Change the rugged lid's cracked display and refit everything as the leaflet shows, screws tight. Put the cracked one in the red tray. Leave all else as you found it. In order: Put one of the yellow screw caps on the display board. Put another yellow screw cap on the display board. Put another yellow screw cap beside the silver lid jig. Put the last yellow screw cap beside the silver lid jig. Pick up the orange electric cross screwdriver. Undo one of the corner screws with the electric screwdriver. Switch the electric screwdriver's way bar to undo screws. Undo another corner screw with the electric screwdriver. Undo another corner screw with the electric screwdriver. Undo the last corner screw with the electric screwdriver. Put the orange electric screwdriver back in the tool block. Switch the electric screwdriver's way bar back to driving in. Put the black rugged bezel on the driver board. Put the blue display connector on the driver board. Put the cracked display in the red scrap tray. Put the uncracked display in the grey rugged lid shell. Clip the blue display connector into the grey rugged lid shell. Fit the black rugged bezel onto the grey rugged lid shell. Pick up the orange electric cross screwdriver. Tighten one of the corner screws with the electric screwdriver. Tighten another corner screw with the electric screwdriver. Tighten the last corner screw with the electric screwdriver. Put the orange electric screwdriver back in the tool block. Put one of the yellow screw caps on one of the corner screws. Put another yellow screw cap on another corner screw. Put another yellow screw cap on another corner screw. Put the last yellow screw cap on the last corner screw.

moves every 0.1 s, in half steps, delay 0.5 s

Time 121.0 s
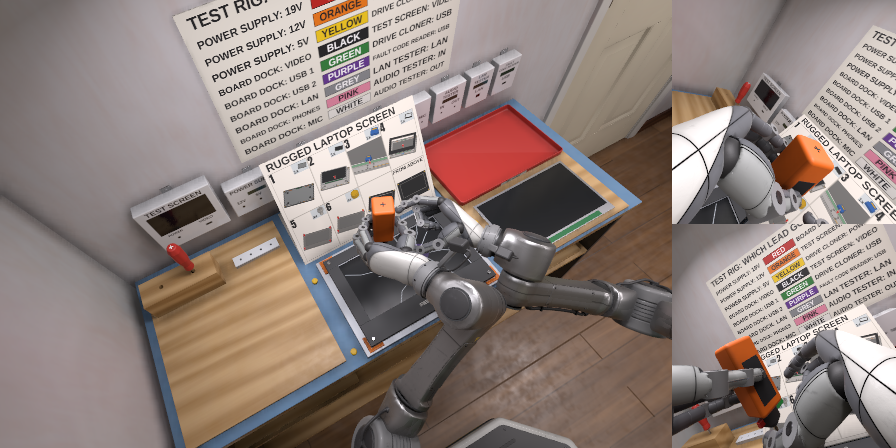C558 R517671353405532494484470594046t512508633i517593634m506547580r489543571e642711317 L505661351497535594600500503035t514476634i525425635m506424635r488423631e499707255

R524506514517476479500 L403530523500492500500t501457482e463496472
R527508513516476477500 L400532521500492500500t501457482e466494474
R529506514516476477500 L408538518500492500500t501457482e471498474
R529506514518474478500 L423542515t501457482e480500477
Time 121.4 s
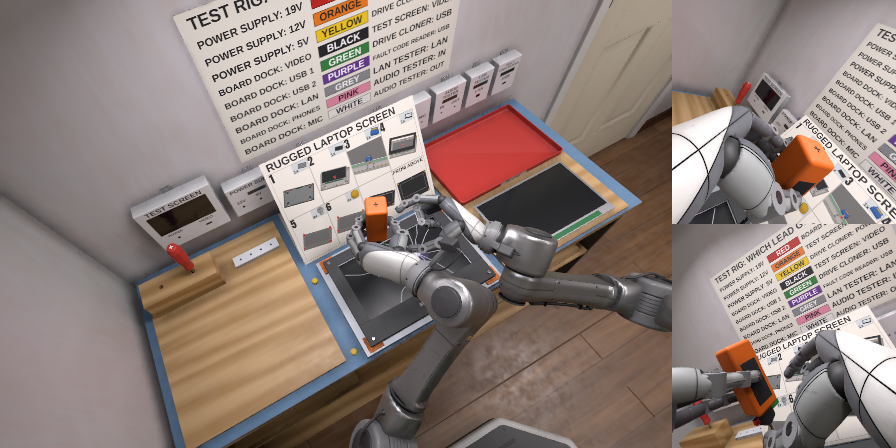C558 R519672354408537491477467592046t512508633i517593634m506547580r489543571e647706323 L498664353496534594600500505035t514476634i525425635m506424636r488423631e496707252

R526506515519474476500 L453542508502496501500t501457482e492506480
R526506515519474476500 L482534500t501457482e501510485
R526506515517476475500 L500520496t501457482e504508493
R527506513516476477500 Lt501457482
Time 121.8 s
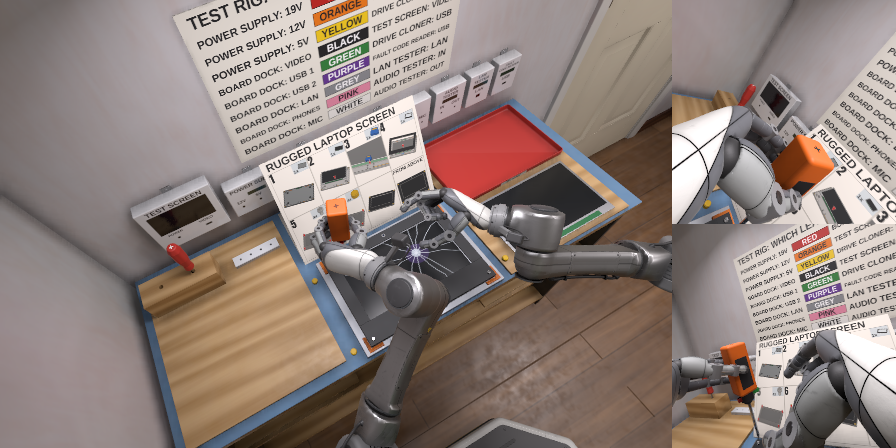C558 R523674356416551482459462583046t512508633i517593634m506547580r489543571e657694333 L480670358491535593600500509035t514476634i525425635m507424635r488423631e491706248

R527506513518476478500 Lt501457482
R525508513519474476500 Lt501457482
R525508513517474475500 Lt501457482
R524506514517476475500 Lt501457482
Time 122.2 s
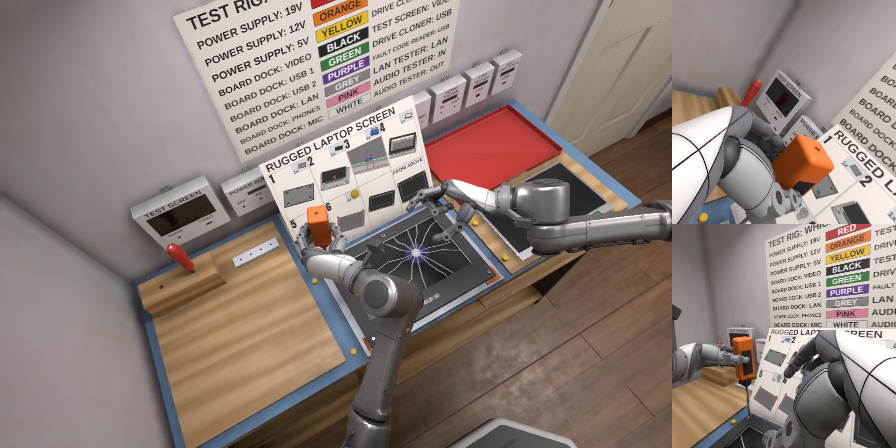C558 R530678360431569475437460567046t512508633i517593634m506547580r489543571e668665345 L472679360489534593599500512035t514476634i525425635m507424635r488423631e488708243

R521506511516478477500 Lt501457482
R519508507515478479500 Lt501457482
R521508508518480478500e389318471 Lt501457482
R524506514521480477500e380340458 Lt501457482
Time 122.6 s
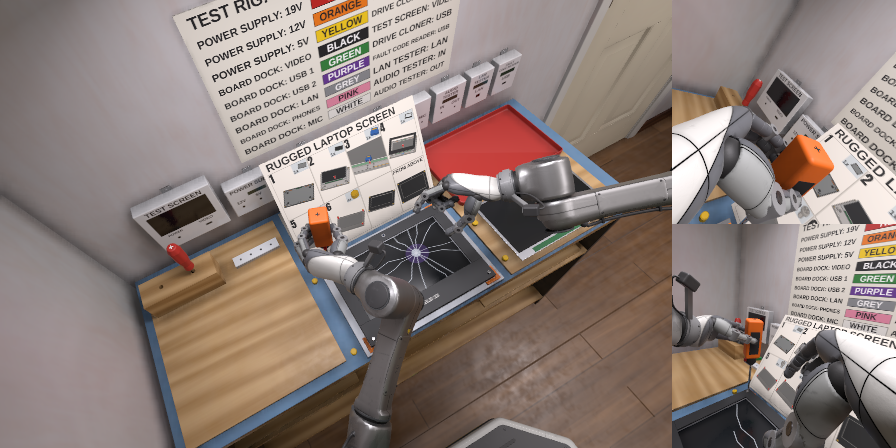C558 R535681363448582474420465548046t512508633i517593634m506547580r489543571e668637349 L472679360489534593599500512035t514476634i525425635m507424635r488423631e488708243

R526508511520476474500e387386459 Lt501457482
R527508509518476473500e405426466 Lt501457482r501507498
R525514508518476473500e429460477 Lt501457482
R523514507517476475500e453488492 Lt501457482
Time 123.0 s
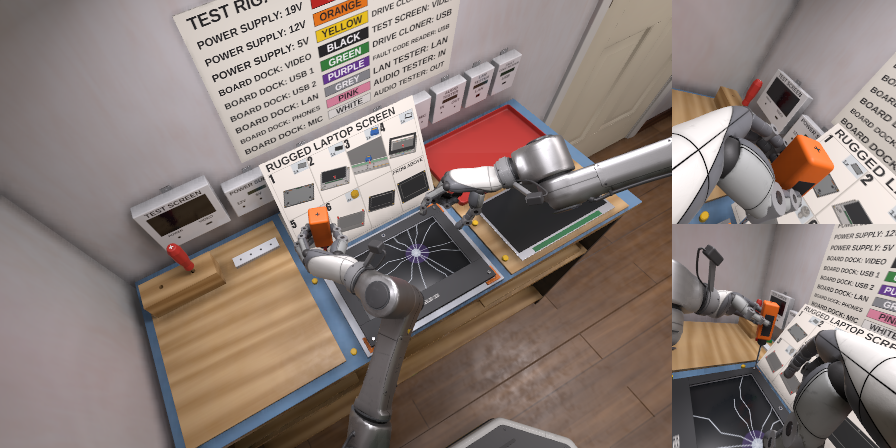C558 R540683366465591477409472531046t512508633i517593634m506547580r489543571e655603347 L472679360489534593599500512035t514476634i525425635m507424635r488423631e488708243

R523514507517476475500e472506502 Lt501457482
R525512508516476477500e480510504 Lt501457482
R525514508516476477500e479514505 Lt501457482
R522512509516476477500e478512504 Lt501457482
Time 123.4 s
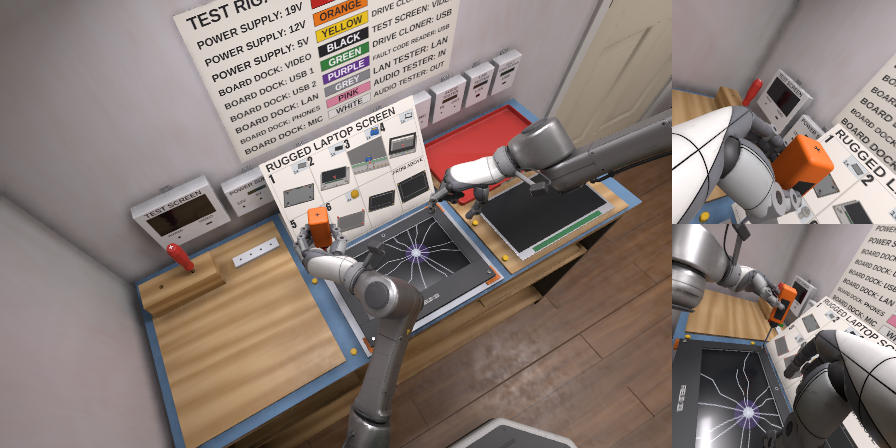C558 R546685370484598487402486512046t512508633i517593634m506547580r489543571e639586340 L472679360489534593599500512035t514476634i525425635m507424635r489423631e488708243

R519510507513480482500e479510503 Lt501457482
R513506505509488487500e481508502 Lt501457482
R508502502504494493500 Lt501457482
Lt501457482
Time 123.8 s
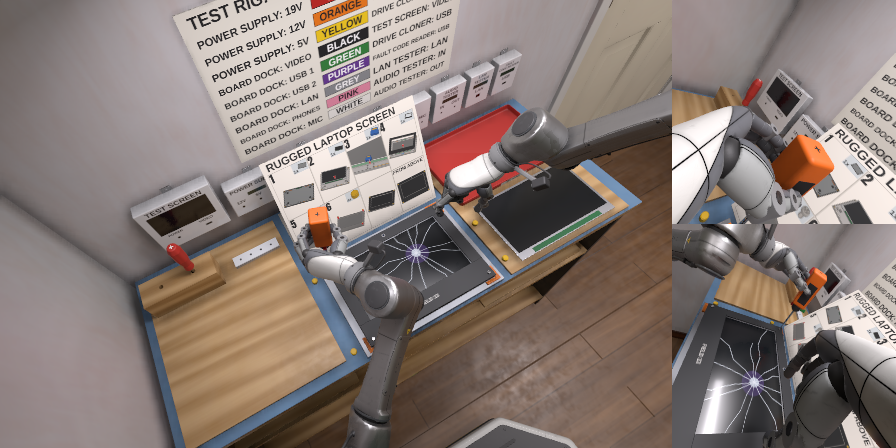C558 R552688373502600498400502494046t512508633i517593634m506547580r489543571e636586340 L472679360489534593599500512035t514476634i525425635m507424635r489423631e488708243

Lt501457482
Lt501457482
Lt501457482
L502498496t501457482
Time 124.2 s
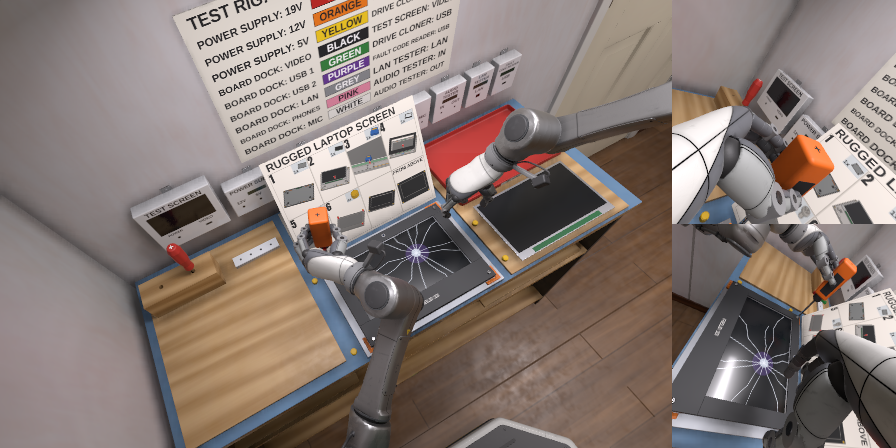C558 R555690374512599506402513484046t512508633i517593634m506547580r489543571e634587340 L472679360489534593599500512035t514476634i525425635m507424635r489423631e488708243

L504498493t501457482
L504498493t501457482
L502500496t501457482
L503504499t501457482
L503506499t501457482
L502506496t501457482
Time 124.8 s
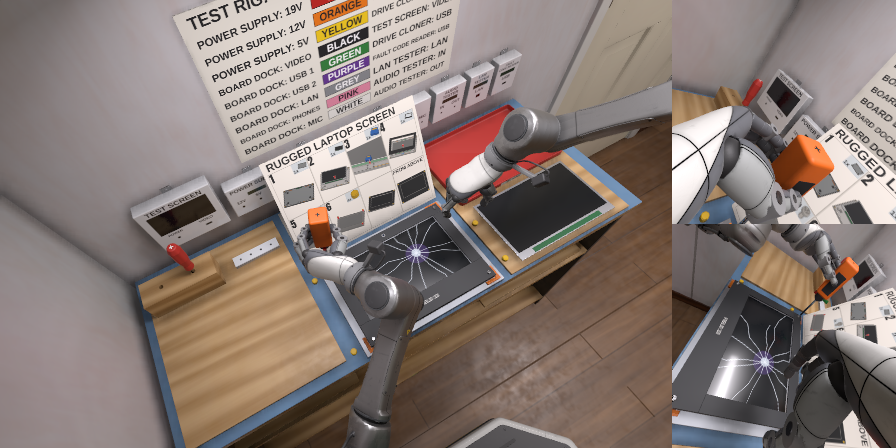C558 R555690375513599506402513484046t512508633i517593634m506547580r489543571e633587340 L472679359489534593599500512035t514476634i525425635m507424635r489423631e488708243

L502508496t501457482
L501512498t501457482
L500516500t501457483
R500500500 Lt501457483
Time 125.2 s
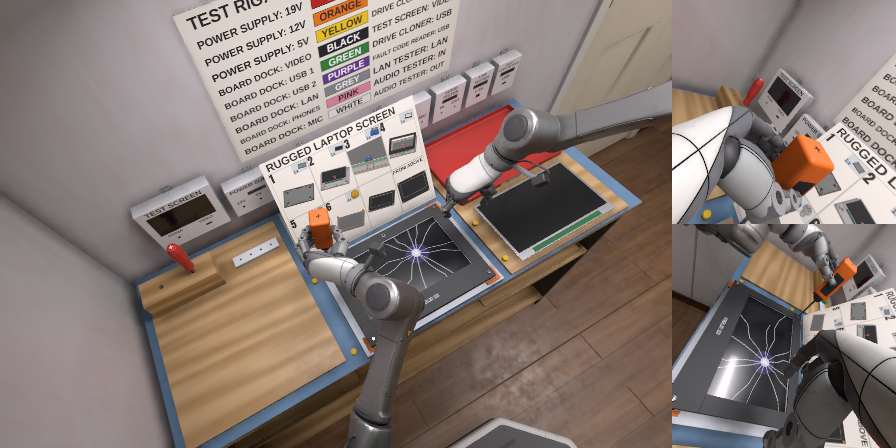C558 R555690375513599506402513484046t512508633i517593634m506547580r489543571e633587340 L472681359489534593599500512035t514476634i525425635m507424635r489423631e489709242

Lt501457483
Lt501457483
Lt501457483r499507498
Lt501457483
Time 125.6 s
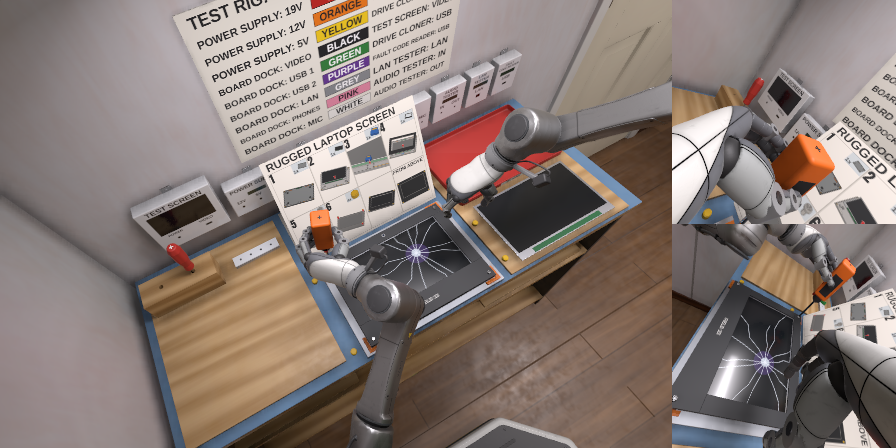C558 R555690374512599506402513484046t512508633i517593634m506547580r489543571e633587340 L472681359489533594599500511035t514476634i526425635m507424635r490423631e489709241

Lt501457483
Lt501457483
Lt501457483
Lt501457483
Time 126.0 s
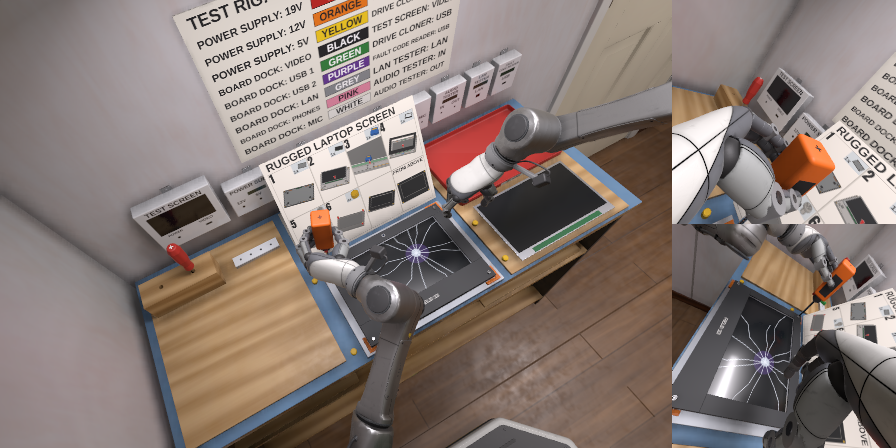C558 R555690374512599506402513484046t512508633i517593634m506547580r489543571e633587340 L472681359489533594599500511035t514476634i526425635m507424635r490423631e489709241

Lt501457483
Lt501457483
Lt501457483
L497514501t501457483
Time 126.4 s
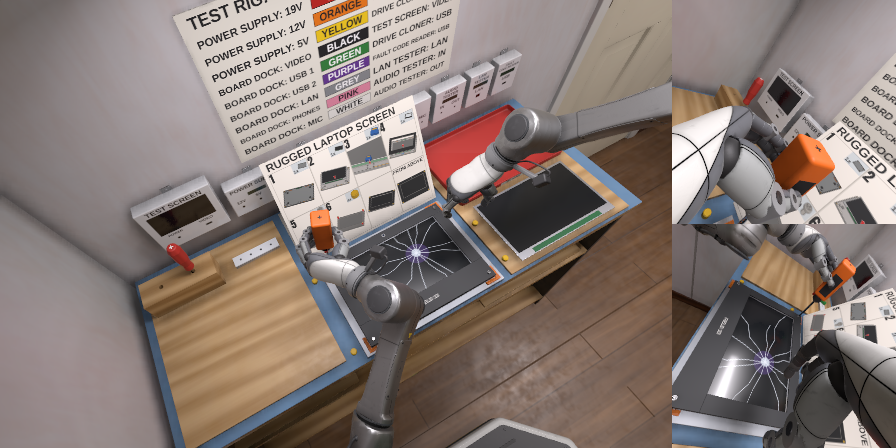C558 R555690374512599506402513484046t512508633i517593634m506547580r489543571e633587340 L472681359489533594599500511035t514476634i526425635m507424635r489423631e489709241

Lt505457483r499506499
L498514499t505457483
L498514499t505457483
Lt505457483
